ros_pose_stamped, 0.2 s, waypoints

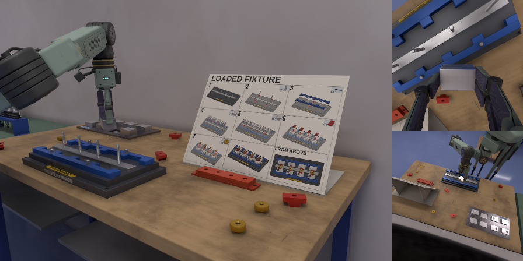R 628 100 1003, 0 0 -100, -13 99 0, 60. Base. Camera 651 -878 1164, 25 94 -22, 97 -26 -2
pose: {position: {x: 0.6279, y: 0.1000, z: 1.0027}, orientation: {x: -0.065, y: 0.998, z: 0.001, w: 0.002}}
gripper: {position: 0.0595}
base: {forward: 0.0000, left: 0.0000, turn_left: 0.000}

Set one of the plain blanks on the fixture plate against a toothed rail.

pose: {position: {x: 0.6254, y: 0.0462, z: 1.0082}, orientation: {x: -0.240, y: 0.971, z: -0.002, w: -0.001}}
gripper: {position: 0.0499}
base: {forward: 0.0003, left: 0.0001, turn_left: 0.000}
